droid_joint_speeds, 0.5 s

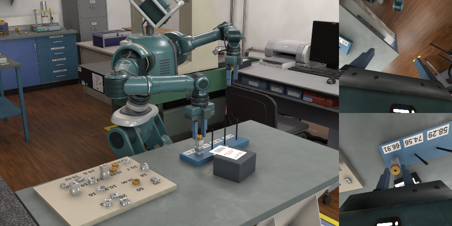R joints 88 73 -90 114 -91 88 -110, 398 -335 111, 0 0 -100, 47 88 0, 32. L joints 108 48 -94 118 -75 92 -109, 381 169 209, 0 0 -100, 0 100 0, 110. Torso joints 407. Base. Camera 879 -1665 678, -39 86 -32, 91 41 -1

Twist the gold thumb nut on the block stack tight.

[-0.04, 0.00, 0.04, 0.00, -0.01, 0.01, -1.03, 0.83, 0.00, 0.00, 0.00, 0.00, 0.00, 0.00, 0.00, 0.00, 0.000, 0.000, 0.000, 0.000]
